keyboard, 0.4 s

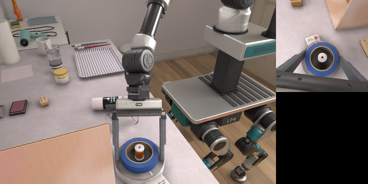R 1 514 425, 1 87 -50, -100 0 -2, 121. Camera 1326, 0 56 83, 100 1 0

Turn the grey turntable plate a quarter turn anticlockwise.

> d4 r45 i2 e5 z5
